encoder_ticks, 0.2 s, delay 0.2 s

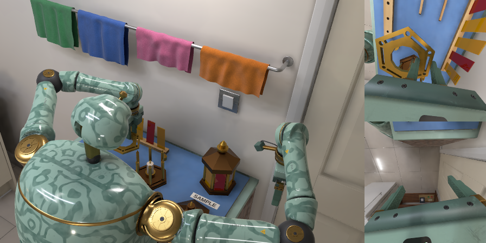R joints 128 76 -99 104 -132 140 -126, 410 -434 274, 0 -1 -100, 98 20 0, 110. L joints 118 41 -108 108 130 -100 6, 472 193 172, 4 6 -100, 100 2 4, 28. Torso joints 318. Base. Camera -446 -561 1119, 70 39 -60, 52 -86 4
3508,2917,924,3229,547,3636,609,110,3396,2511,815,3274,3532,913,2118,28,318,0,0,2048

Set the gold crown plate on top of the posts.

3508,2917,925,3230,548,3636,609,110,3369,2335,841,3157,3572,954,2191,18,318,0,0,2048
